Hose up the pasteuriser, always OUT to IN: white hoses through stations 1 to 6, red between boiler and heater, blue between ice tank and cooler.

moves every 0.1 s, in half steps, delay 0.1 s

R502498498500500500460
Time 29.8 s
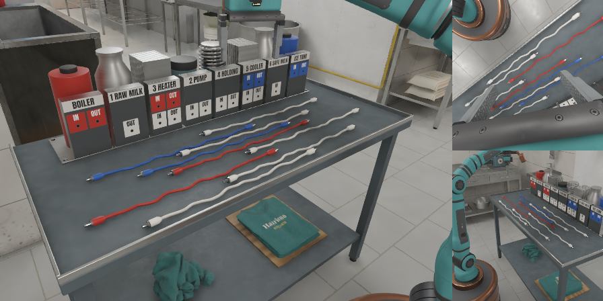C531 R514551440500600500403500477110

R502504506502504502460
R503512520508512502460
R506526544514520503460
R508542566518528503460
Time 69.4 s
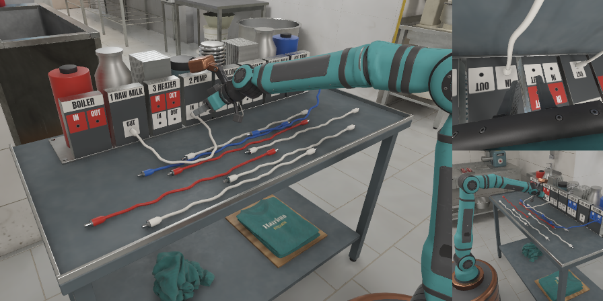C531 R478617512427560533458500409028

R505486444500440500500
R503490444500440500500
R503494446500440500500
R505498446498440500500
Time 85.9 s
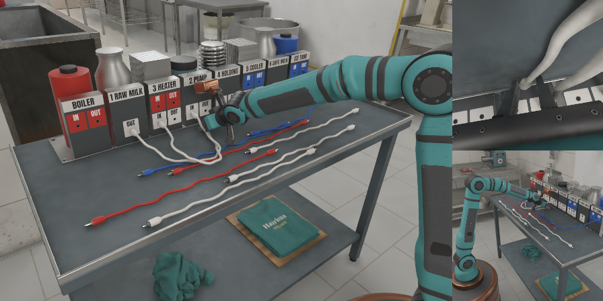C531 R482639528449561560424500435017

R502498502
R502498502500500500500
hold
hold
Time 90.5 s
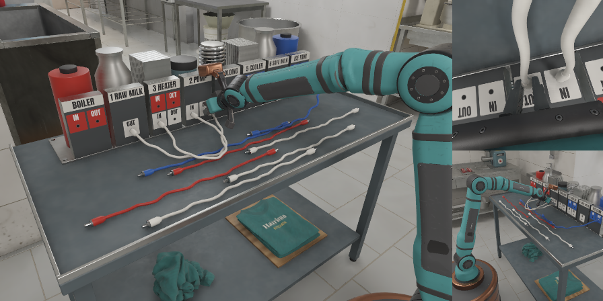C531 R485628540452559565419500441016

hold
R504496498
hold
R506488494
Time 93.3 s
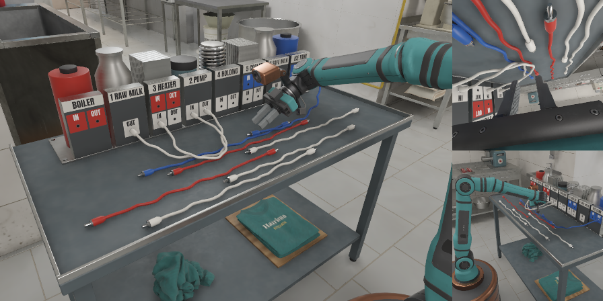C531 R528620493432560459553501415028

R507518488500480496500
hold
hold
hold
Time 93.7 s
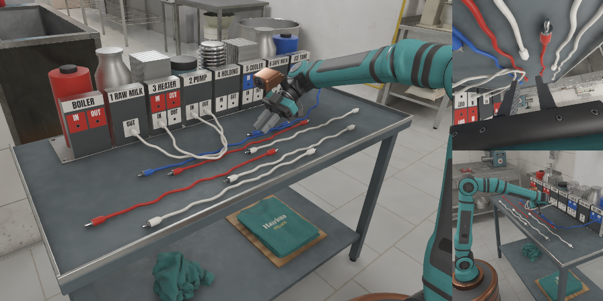C531 R528622491437562453560500420028

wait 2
R494512492
R485526485
R477546479498500502500
R477556479
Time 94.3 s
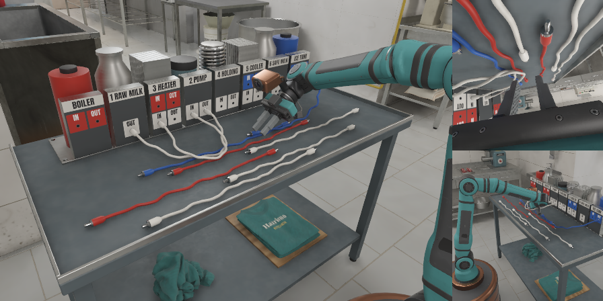C531 R527625490437562453560500420028

R481560483
R487556489
R494546492
R498534496
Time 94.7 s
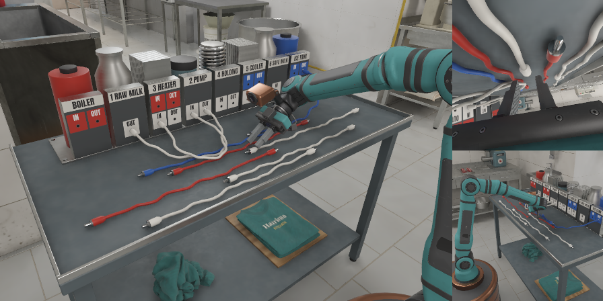C531 R523636487436561452560500420028

R502518498
hold
hold
R502498498500500500472
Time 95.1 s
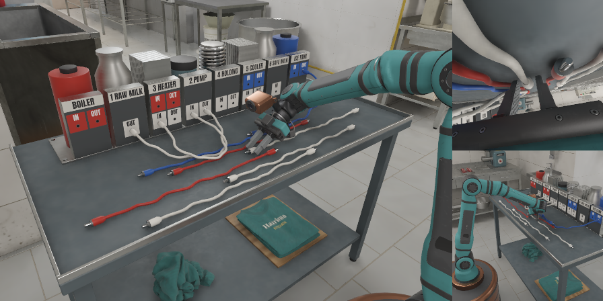C531 R523639487436560452560500420028

hold
hold
hold
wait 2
R500480500
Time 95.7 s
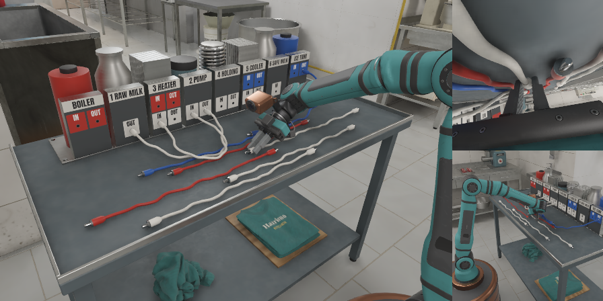C531 R523639487436560452560500420016

R494460502500502500500
R476438507500516500500
R459432510500532500500
R441436515500548500500
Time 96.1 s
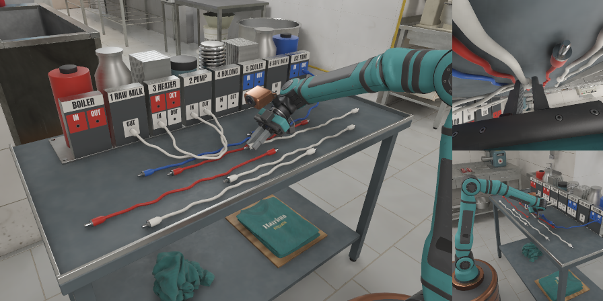C531 R521633488434561455556499417015

R429446518502556502500
R421460520502562502500
R421470522502562502500
R421478522502564502500
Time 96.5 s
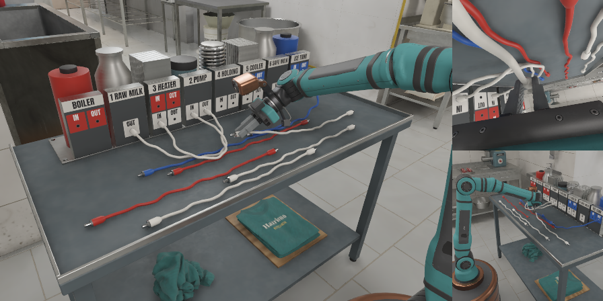C531 R508624491424561479526499404015

R423484524502564502500
R423488524502564502500
R425494524502562502500
R425500526502562502500
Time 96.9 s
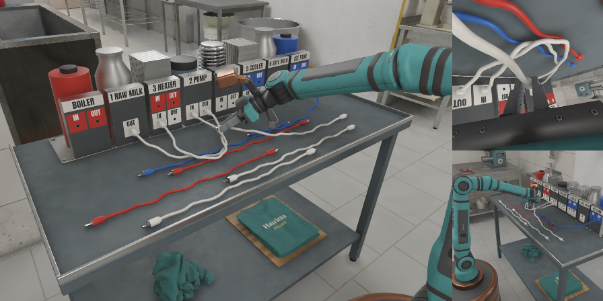C531 R494622496421561508489500401015

R429502528502562502500
R439502525502552502500
R451500521502542502500
R461500516502534502500
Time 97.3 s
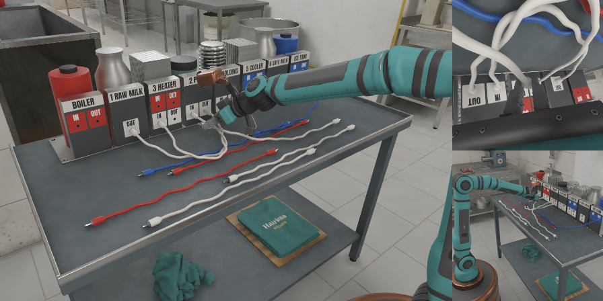C531 R482623501428561534457500410015

R465502514502532502500
R467504514500530500500
R469504516500528500500
R469502518500526500500
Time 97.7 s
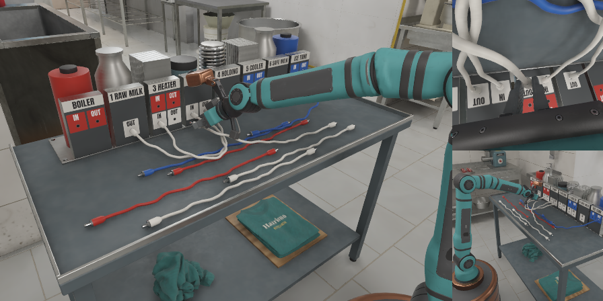C531 R476624504436560548440500420015

R471504518500526502500
R467506522502528502500
R461508528502534502500
R456512536502534500500
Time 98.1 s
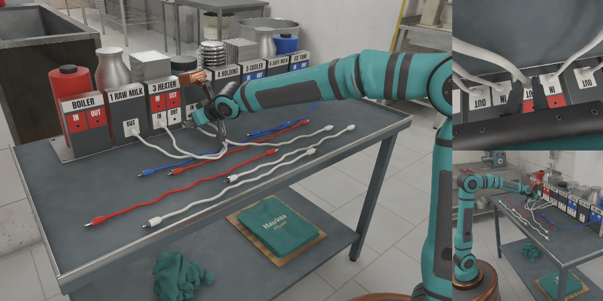C531 R470626507444560557428500430015

R458510540502526500500
R468508538
R481502525
hold
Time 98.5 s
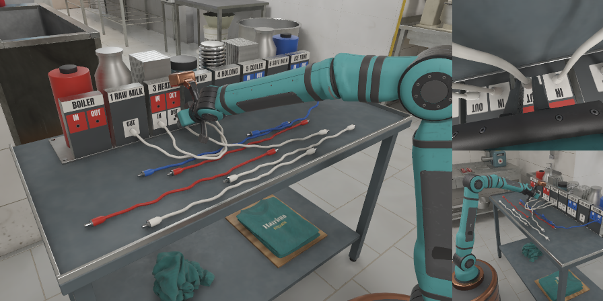C531 R463628514453560565419501441015

hold
hold
hold
R500498504498500502500
R496498508
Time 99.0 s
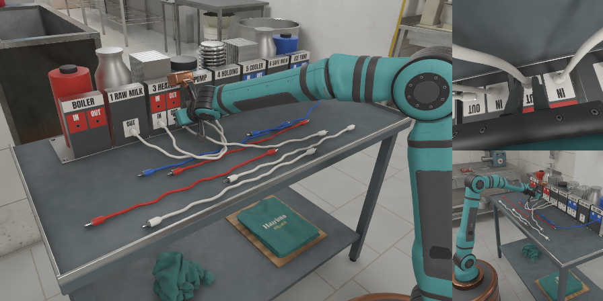C531 R462628515453560565419501441015

R495498512
R493496512
R493494510
R493494510
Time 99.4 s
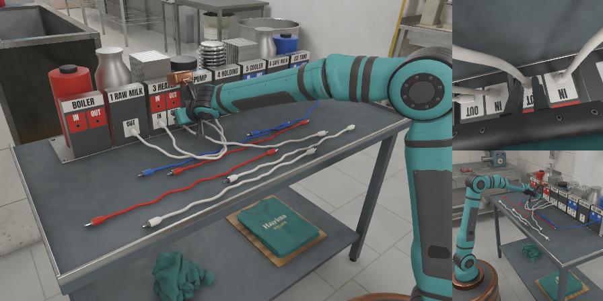C531 R461629517452560564419499441015

R493496512
R491496515502500502500
R489496517
R487498519504502504500
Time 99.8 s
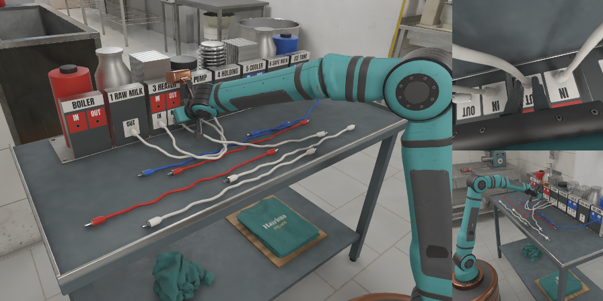C531 R459628519452560564420499441015

R487498519
R485498523506500504500
R483498525
R483498525
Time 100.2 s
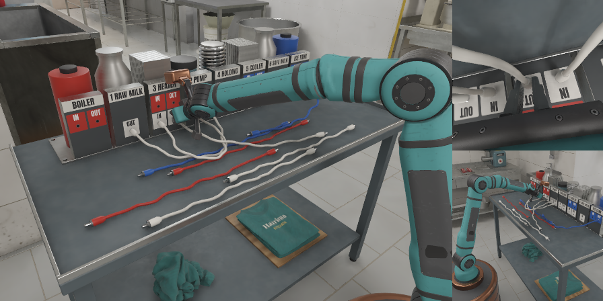C531 R458628520452559565419500441016

hold
R491498517
R498498504502500502500
R506496494498500500500
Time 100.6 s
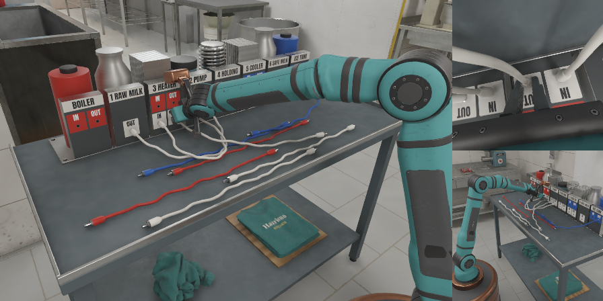C531 R458628521452559565419500441016

R510496491
hold
hold
R508496494
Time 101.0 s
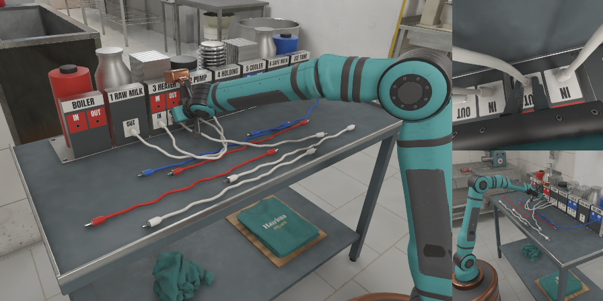C531 R458628521452559565420499441016

hold
hold
R504496498500500500500 B500500500
hold
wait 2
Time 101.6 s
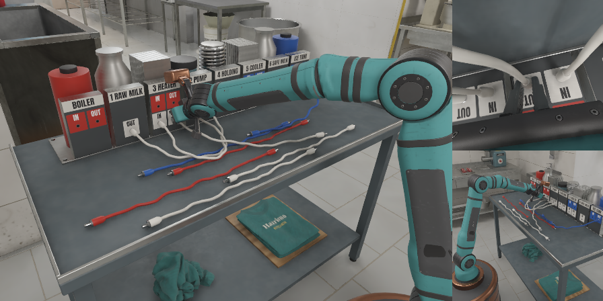C531 R458628521451559564420499440016

R502496498
hold
hold
hold
R502496498500500500512
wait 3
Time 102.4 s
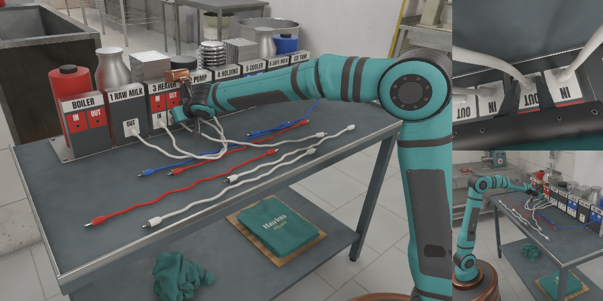C531 R458628520451559564420499440028

R506494498
R517482489500502498500
R533466480
R557454475500506500500
R577450478500512500500
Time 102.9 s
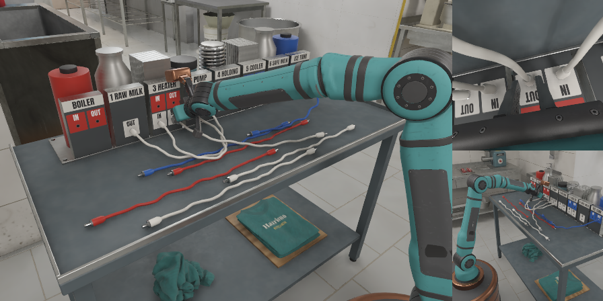C531 R461625519453560565419500441028

R599454481500524500500
R615458484500536500500
R625466485500546500500
R629470487500550500500
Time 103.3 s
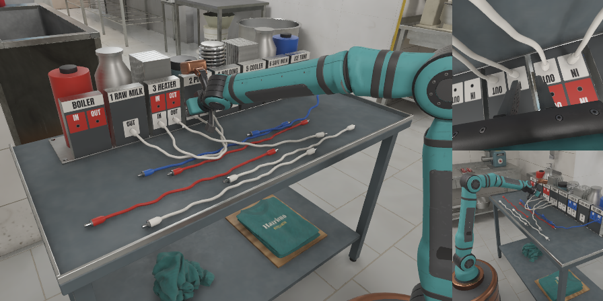C531 R478618515462559571411499454028

R632478489500554498500
R632482491500556498500
R634486493500558498500
R634488495500558498500
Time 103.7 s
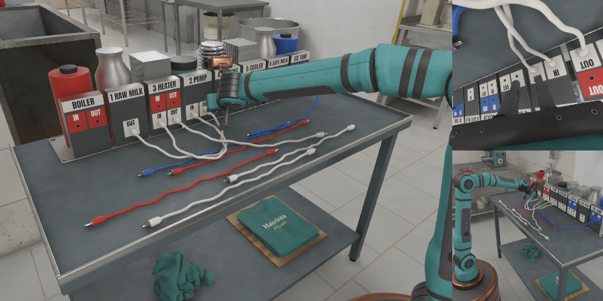C531 R500614514486560579401499484028

R634492497500560498500
R632494497500560498500
R630498497500560498500
R630500497500560498500
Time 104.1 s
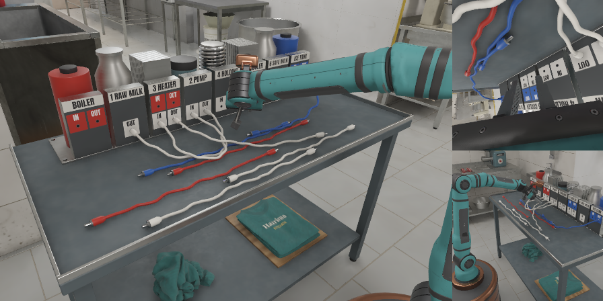C531 R523613513514560579402499519028

R630502499498560500500
R630504499498562500500
R630508501498562498500
R630510501500562498500
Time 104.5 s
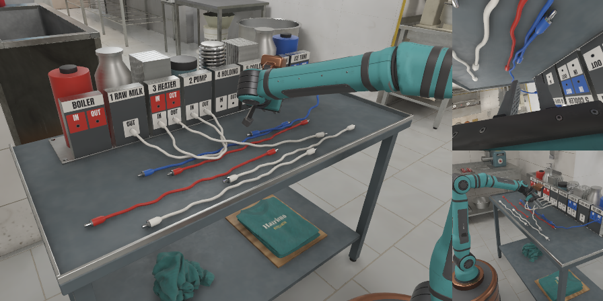C531 R545614513541561568414499552028

R632514501500560498500
R630518501500560498500
R622522503498556498500
R606526504498552498500
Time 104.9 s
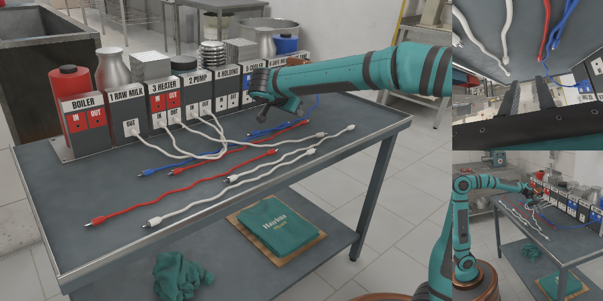C531 R568617513562560550438499578028

R580528504500542498500
R554526503500534498500
R528516502
hold
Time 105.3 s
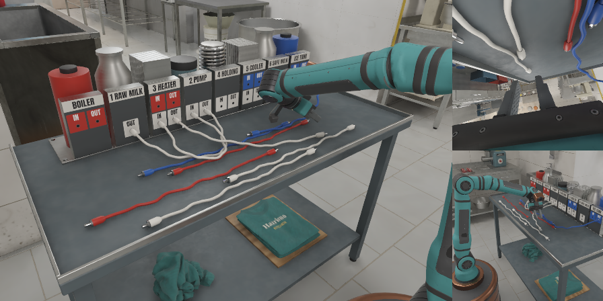C531 R581622514573560533459500591028

hold
hold
R504502500
R512512503500500502500
R521526509
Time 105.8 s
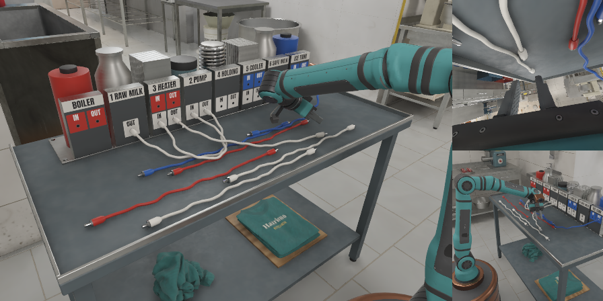C531 R582623515574560532461500592028

R529544512498500502500
R531556514498500502500
R527560511
R518556507
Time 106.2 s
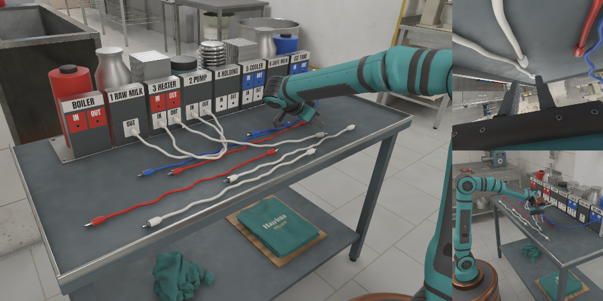C531 R586631517573561531461500592028

R510546503
R506534500
R504520500
hold
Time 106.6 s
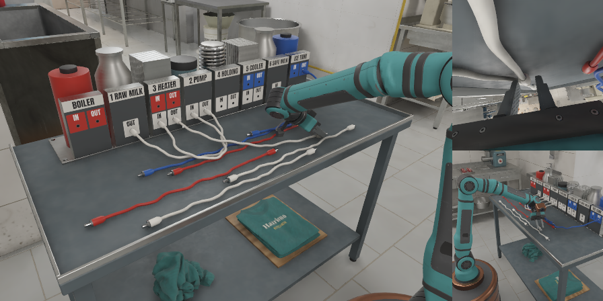C531 R588638518573561531461500592027

R502512500500500502473
hold
hold
hold
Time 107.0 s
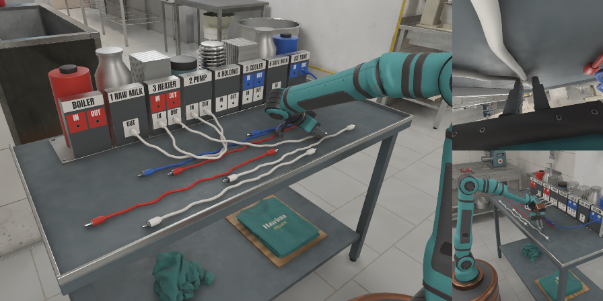C531 R588638517574560530461501592016

hold
hold
R494492502
R484472503502498504500
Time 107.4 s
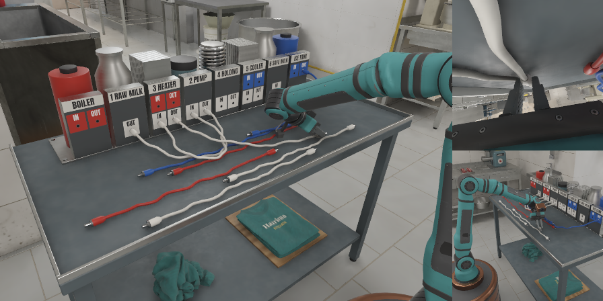C531 R588638517574560530461502592016

R462448504502484504500
R440432505502468502500
R418434509500452500500
R407446515500444500500
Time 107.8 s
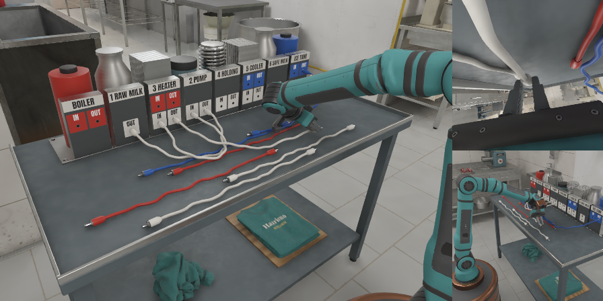C531 R580630519569561539451500587016

R403458517502440500500
R401468519502438502500
R403476519502436502500
R405482519500436502500
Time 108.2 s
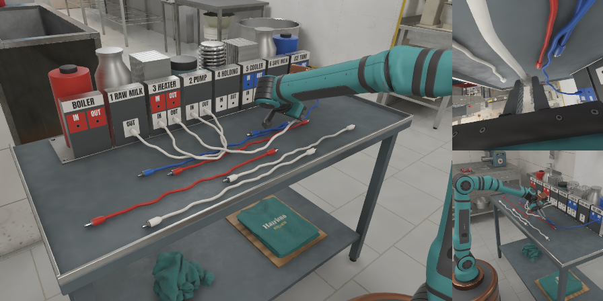C531 R563623522551561561423501564016

R407486521502436500500
R409490521502436502500
R409494523502436502500
R411496523500436502500
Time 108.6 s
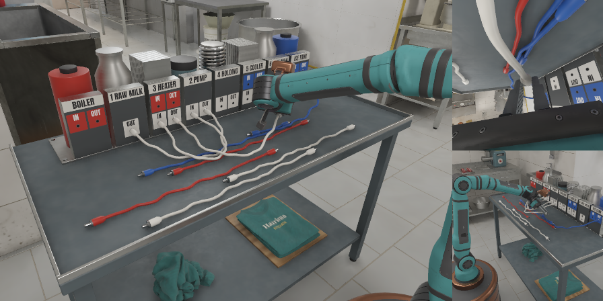C531 R546621526525560576405501531016

R411498527500436502500
R411500527500436502500
R411504529502436502500
R414508531502436502500
